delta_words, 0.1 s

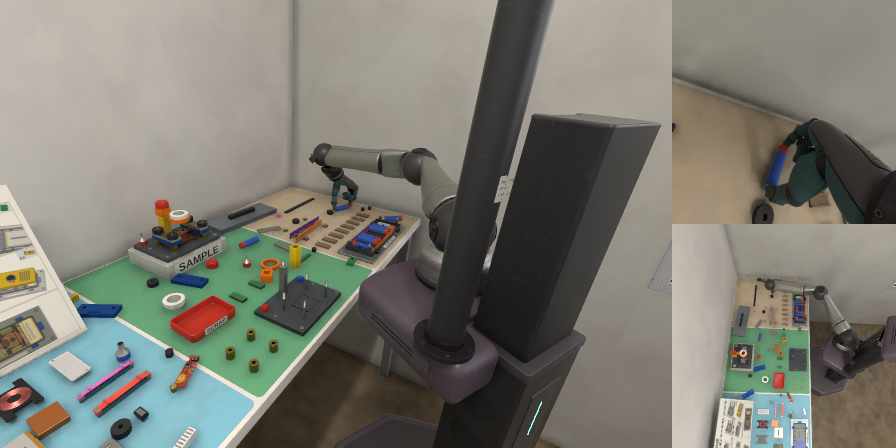R 55 465 1233, 0 100 0, 78 0 62, 40, tips 15 8 124, 15 84 125, 6 44 72, -10 40 64, -21 39 58. Base. Camera 487, 3 41 91, 100 -6 0

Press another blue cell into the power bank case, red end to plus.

R up 9 ccw 1 close 15t501513499i501488499m500500497r500500497l501500498 B500500500
